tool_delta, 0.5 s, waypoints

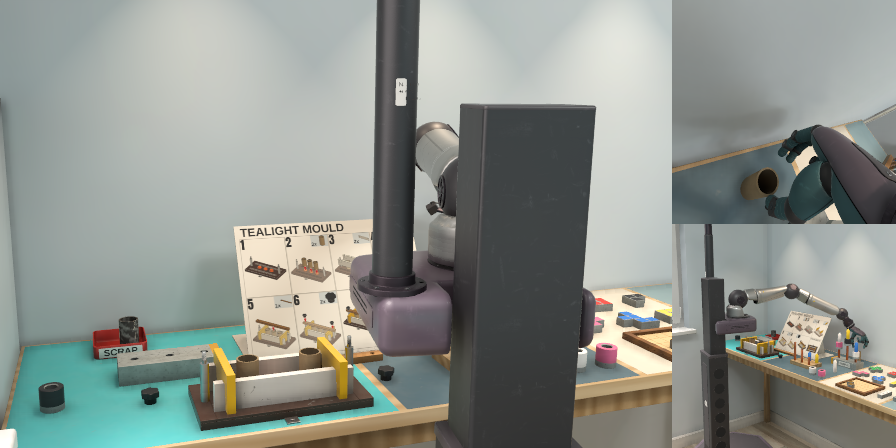R 356 458 1791, 0 100 0, 50 0 87, 52, tips 14 14 124, 24 80 125, 6 80 125, -10 40 66, -22 39 60. Base. Camera 565, 0 19 98, 100 -1 0

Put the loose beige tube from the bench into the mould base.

R501497533500500501499t500500500i500500500m500500500r500500499l500500500 B500500500
